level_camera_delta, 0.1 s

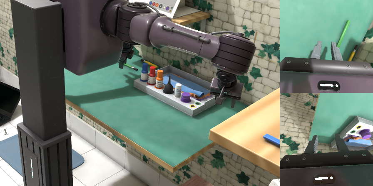R 362 731 1305, 18 86 47, -94 0 35, 47. L -45 800 1773, -5 88 47, 38 -42 82, 25. Base. Camera 852, 2 48 88, 100 -5 0

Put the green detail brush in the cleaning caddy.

R500500500 L508503518498507515500 B500500500
